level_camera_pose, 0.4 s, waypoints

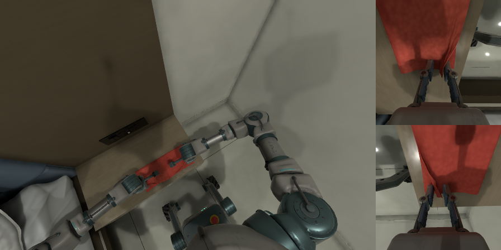R 5 887 124, 0 100 0, -52 0 85, 22. L -233 889 -14, 0 100 -1, 51 -1 -86, 22. Base. Camera 1285, 0 93 36, 100 0 0
R501722281500600500448500585022 L442722247500600499551499414022 B500500500

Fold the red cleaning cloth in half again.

R505721275 L445721241
